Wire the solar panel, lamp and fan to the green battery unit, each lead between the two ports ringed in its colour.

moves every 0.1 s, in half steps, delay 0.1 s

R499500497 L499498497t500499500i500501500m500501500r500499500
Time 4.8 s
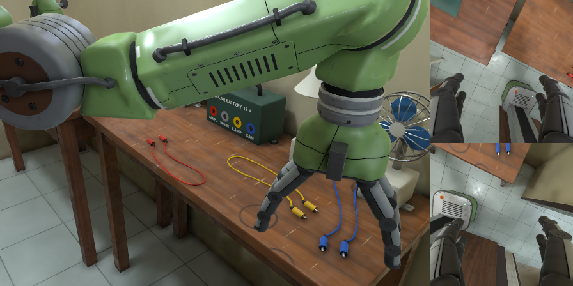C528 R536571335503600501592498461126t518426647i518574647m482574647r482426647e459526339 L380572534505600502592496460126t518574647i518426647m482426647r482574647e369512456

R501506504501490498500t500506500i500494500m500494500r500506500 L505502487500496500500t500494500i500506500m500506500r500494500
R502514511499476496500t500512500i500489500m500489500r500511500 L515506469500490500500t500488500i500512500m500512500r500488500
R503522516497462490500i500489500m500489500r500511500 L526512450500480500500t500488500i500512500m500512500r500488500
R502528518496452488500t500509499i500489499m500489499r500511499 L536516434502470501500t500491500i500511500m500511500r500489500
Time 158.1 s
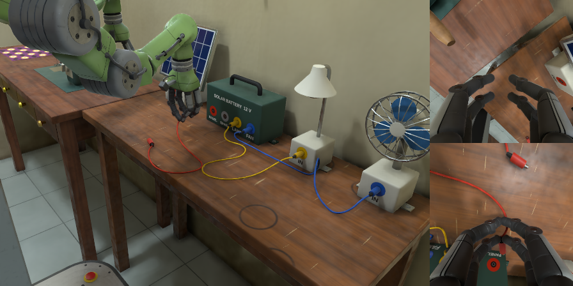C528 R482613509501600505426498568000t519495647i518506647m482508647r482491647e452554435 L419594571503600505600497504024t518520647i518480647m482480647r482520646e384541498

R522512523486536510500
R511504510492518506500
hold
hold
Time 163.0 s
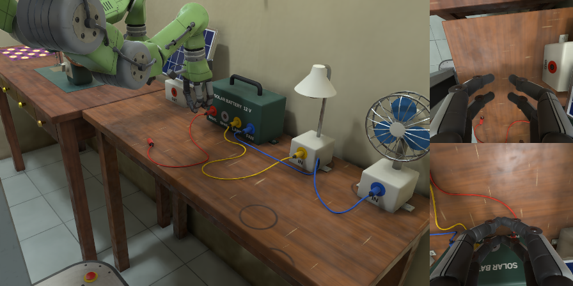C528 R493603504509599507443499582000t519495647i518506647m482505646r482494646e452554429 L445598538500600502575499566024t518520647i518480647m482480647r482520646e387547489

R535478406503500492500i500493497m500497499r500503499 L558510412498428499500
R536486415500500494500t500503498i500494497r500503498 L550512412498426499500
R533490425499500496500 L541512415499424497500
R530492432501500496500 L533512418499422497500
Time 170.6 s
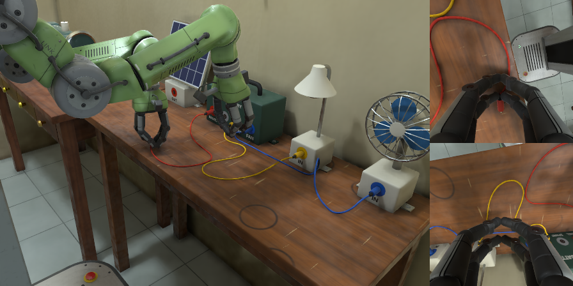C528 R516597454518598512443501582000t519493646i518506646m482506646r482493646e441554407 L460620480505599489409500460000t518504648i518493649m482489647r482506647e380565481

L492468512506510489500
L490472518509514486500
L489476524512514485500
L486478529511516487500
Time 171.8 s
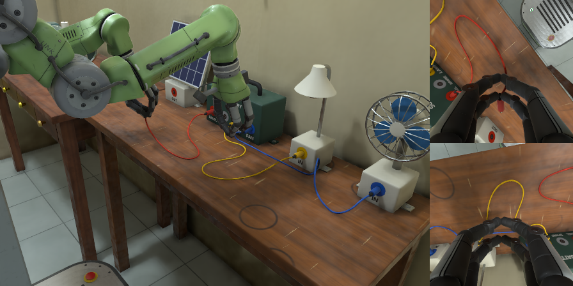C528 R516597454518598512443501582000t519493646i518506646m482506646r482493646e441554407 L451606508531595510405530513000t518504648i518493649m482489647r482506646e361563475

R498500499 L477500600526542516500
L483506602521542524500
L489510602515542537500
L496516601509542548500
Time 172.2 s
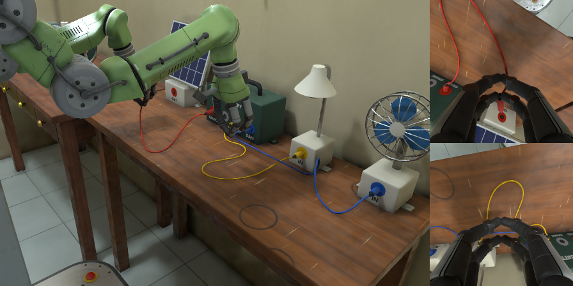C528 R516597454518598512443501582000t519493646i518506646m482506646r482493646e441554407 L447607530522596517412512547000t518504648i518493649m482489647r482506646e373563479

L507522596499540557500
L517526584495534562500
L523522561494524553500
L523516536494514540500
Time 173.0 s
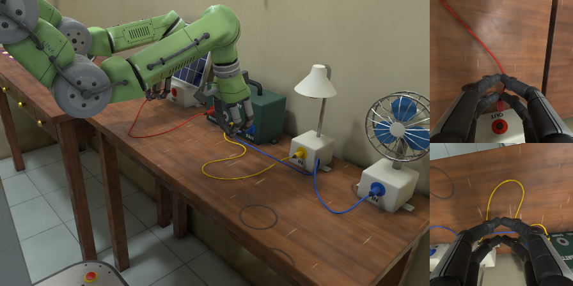C528 R516597454518598512443501582000t519493646i518506646m482506646r482493646e441554406 L450614553472595513438472573000t518504648i518493649m482489647r482506646e404555501

hold
hold
L504500506501506496500
L509500510505510493500
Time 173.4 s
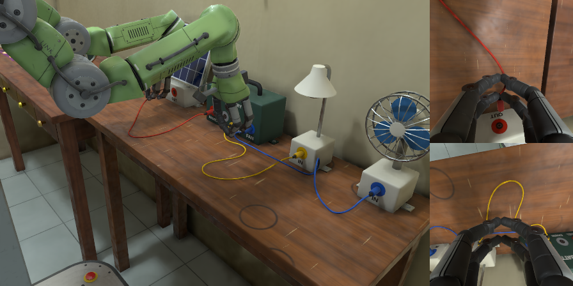C528 R516597454518598512443501582000t519493646i518506646m482506646r482493646e441554407 L450614553473595513438472574000t518504648i518493649m482489647r482506646e404555500

L509498510505512493500
L509498510505512493500
L511500512
Rm500496499 L511500512
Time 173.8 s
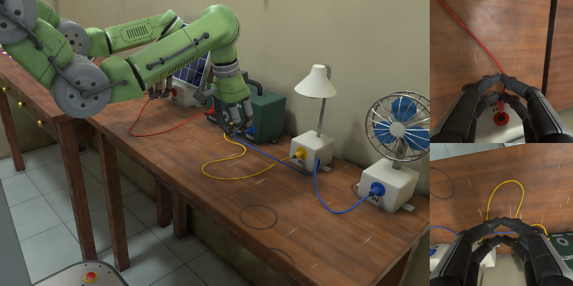C528 R516597454518598512443501582000t519493646i518506646m482506646r482493646e441554407 L453614556479596518443473578000t518504648i518493649m482489647r482506646e403556500

L511498510
L508498507
Rr500504498 L505498504
Rm500496498 L506496506
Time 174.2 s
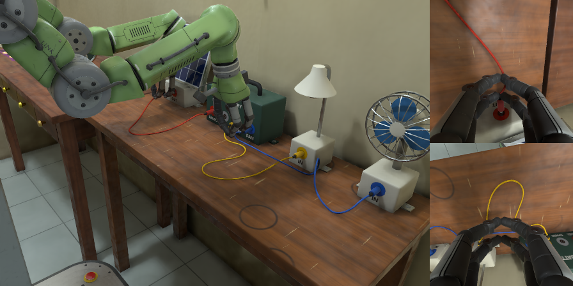C528 R516597454518598512443501582000t519493646i518506646m482506646r482493646e441554407 L455614558479596518443473578000t518504648i518493649m482489647r482506646e405555502

hold
hold
hold
hold
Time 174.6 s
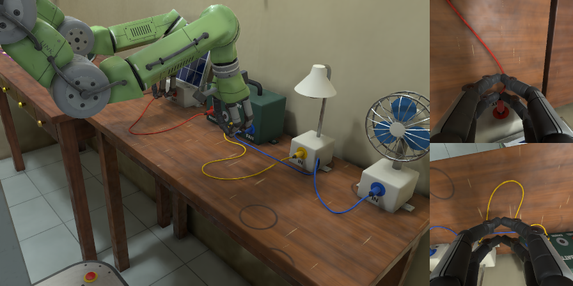C528 R516597454518598512443501582000t519493646i518506646m482506646r482493646e441554407 L455614558479596518443473578000t518504648i518493649m482489647r482506646e406554502

hold
L505496504
L507496505
Rm500497499 L510494508
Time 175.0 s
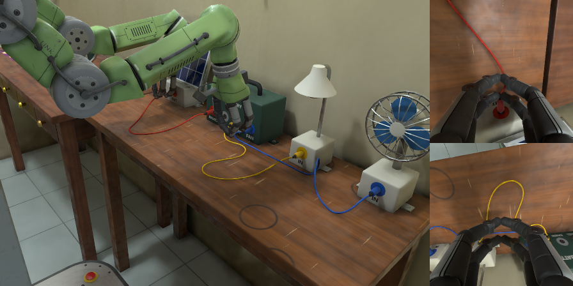C528 R516597454518598512443501582000t519493646i518506646m482506646r482493646e441554407 L456614558479596518443473578000t518504648i518493649m482489647r482506646e406554503

L513492511
L511494510t500490495i500515493m500506497r500493497
Rr500503499 L509494510m500506498
L508496507503502499500t500489495i500517492m500507497r500492496
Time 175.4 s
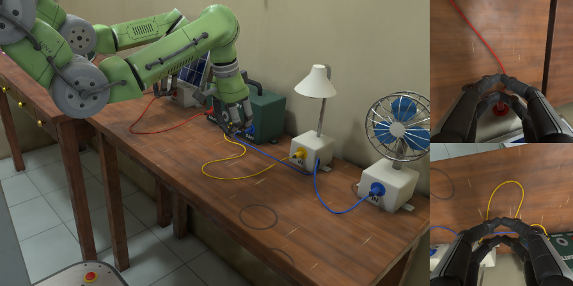C528 R515597454518598512443501582000t519493646i518506646m482506646r482493646e441554407 L457614559479596518443473578000t518504648i518493649m482492645r482504646e407553504

Lt500491496i500514494m500504499r500495498
Lt500493497i500511495m500502499r500497499
L503496503t500494496
L496496499i500510495r500498498
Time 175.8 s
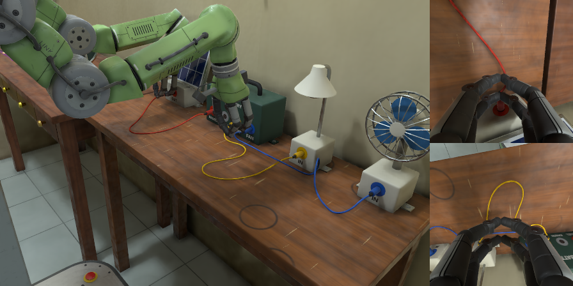C528 R515597454518598512443501582000t519493646i518506646m482506646r482493646e441554407 L457614559479596518444473578000t518504648i518493649m482492645r482504646e407554503

Ri500497498 L491498495t500501498i500502498m500497501r500502501
Lt500494497i500509496m500501499r500498499
Rr500504498 Lt500497497i500505496r500499499
L497498497r500498499
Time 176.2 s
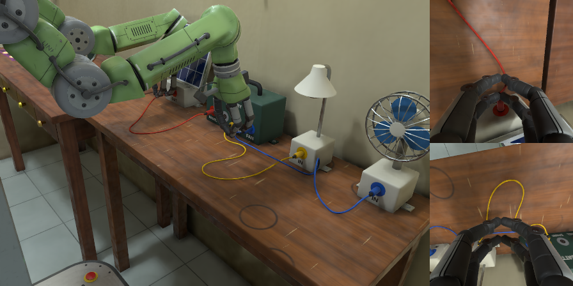C528 R516597454518598512443501582000t519493646i518506646m482506646r482493646e441554407 L456614559479596519444473578000t518506647i518494648m482491645r482504646e406554502

Lt500498498r500498499
hold
Ri500497499r500503499 Li500504498
Rt500495500i500504501m500504500r500497500 Lt500505500i500497500m500497501r500504501
Rt500482501i500517502m500516501r500485501 Lt500518501i500483501m500486502r500517502
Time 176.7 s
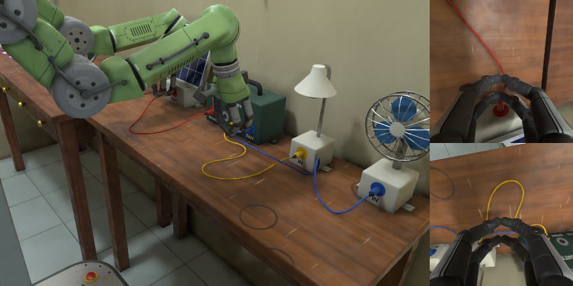C528 R516597454518598512443501582000t519493646i518507646m482506646r482493646e441554407 L456614558479596519444473578000t518506646i518493647m482491645r482505645e406554502

Rt500474501i500526501m500524501r500477501 Lt500521500i500475500m500480501r500525501
Rt500479500 Lt500521500m500482501r500522500
Rm500513500r500487500
Rt500498499i500505499 Lt500505500m500495500
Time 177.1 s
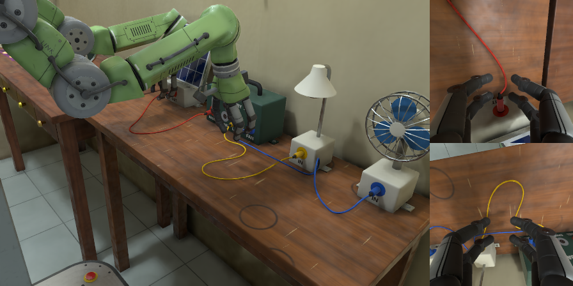C528 R516597454518598512443501582041t519470647i518527647m482525647r482475647e441554407 L456614558479596519444473578037t518526647i518474647m482475647r482524647e406554502

Li500499500r500502500
Ri500499500 L497496497t500499500
Rt500501501i500499500 L494478487
L487456476501500498500
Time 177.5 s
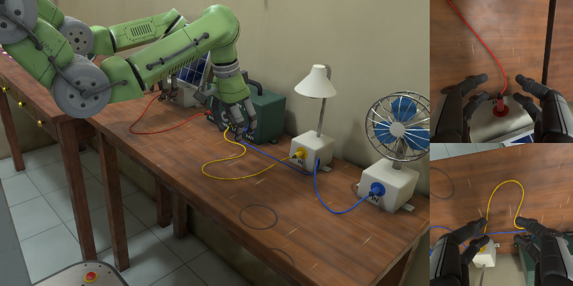C528 R516597454518598512443501582048t519468646i518532647m482531647r482469647e441554407 L455613558479596519444473578047t518531647i518469647m482470647r482530646e405555501

Ri500499500 L474438465497500490500
Rt500501500 L462430459494500481500t500499500i500501500
Rt500501500i500499500m500499500r500501500 L456440463492502476500
Ri500499500 L458454470492502476500
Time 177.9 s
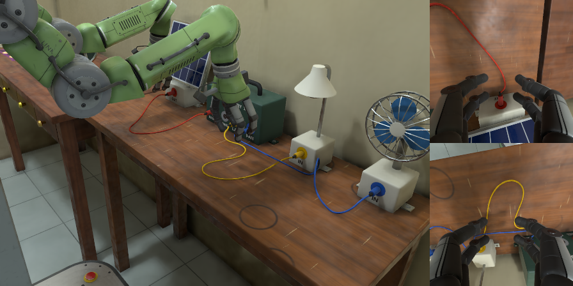C528 R516597454518598512443501582046t519469647i518531647m482531647r482469647e441554407 L450600550490598517442481579045t518531647i518469647m482470647r482530646e394556495

L466468477492500480500
L472476482493500485500
L477482486496502488500
L477484488497500490500
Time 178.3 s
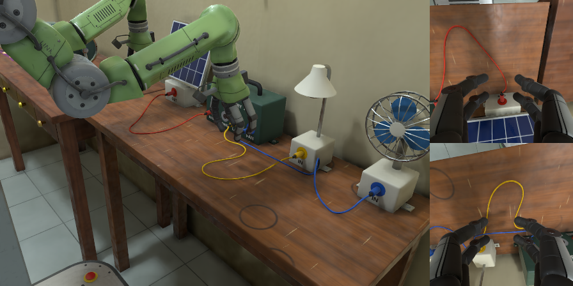C528 R516597454518598512443501582045t519470647i518530647m482530647r482470647e441554407 L443593546505599512440493580045t518530647i518470647m482470647r482530646e385557490

L476482485497500490500
L474482484497500490500
L477486488
L484492492499500497500
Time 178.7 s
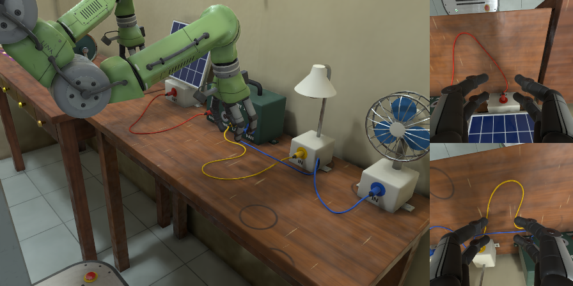C528 R516597454518598512443501582045t519470647i518530647m482530647r482470647e441554407 L439590543511599510440499580045t518530647i518470647m482470647r482530646e381557486

L493496495
hold
hold
hold
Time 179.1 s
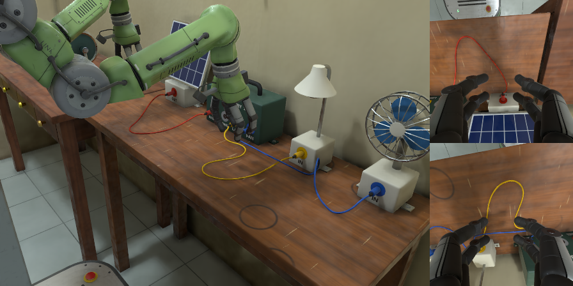C528 R516597454518598512443501582045t519470647i518530647m482530647r482470647e441554407 L437589542512599509440500580045t518530647i518470647m482470647r482530646e380557485

hold
hold
hold
hold
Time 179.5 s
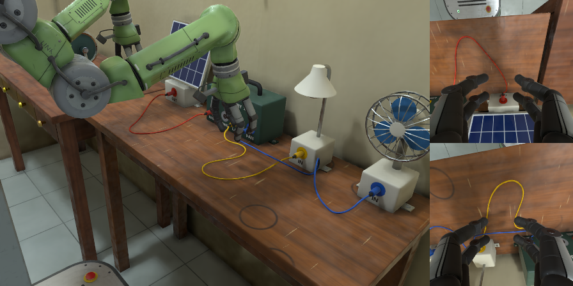C528 R516597454518598512443501582045t519470647i518530647m482530647r482470647e441554407 L437589542512599509440500580045t518530647i518470647m482470647r482530646e380557485

hold
hold
hold
hold
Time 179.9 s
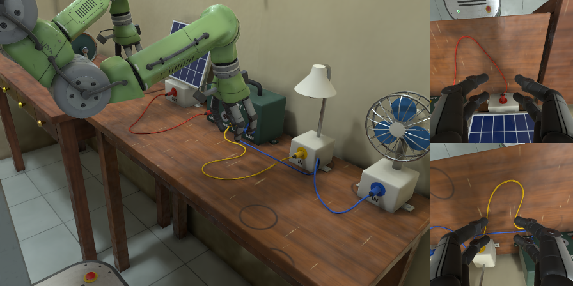C528 R516597454518598512443501582045t519470647i518530647m482530647r482470647e441554407 L437589542512599509440500580045t518530647i518470647m482470647r482530646e380557485

done
